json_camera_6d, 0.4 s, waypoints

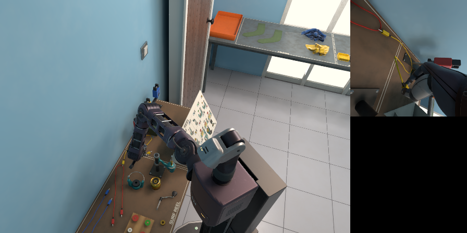R -167 219 1490, 56 38 74, -55 -50 67, 1, tips 13 30 104, 13 49 105, 6 38 53, -9 36 47, -18 35 43. Base. Camera 1373, 2 -67 -74
{"arm": {"position": [-0.167, 0.219, 1.490], "rotation": [-0.621, 0.780, 0.076, -0.547, -0.501, 0.671], "gripper": 0.001, "thumb": [0.013, 0.030, 0.104], "index": [0.013, 0.049, 0.105], "middle": [0.006, 0.038, 0.053], "ring": [-0.009, 0.036, 0.047], "little": [-0.018, 0.035, 0.043]}, "base": [0.000, 0.000, 0.000]}

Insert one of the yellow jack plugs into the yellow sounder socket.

{"arm": {"position": [-0.169, 0.220, 1.488], "rotation": [-0.621, 0.780, 0.078, -0.546, -0.502, 0.671], "gripper": 0.000, "thumb": [0.015, 0.046, 0.098], "index": [0.016, 0.033, 0.098], "middle": [0.006, 0.037, 0.053], "ring": [-0.009, 0.036, 0.047], "little": [-0.018, 0.035, 0.043]}, "base": [-0.013, -0.012, 0.002]}
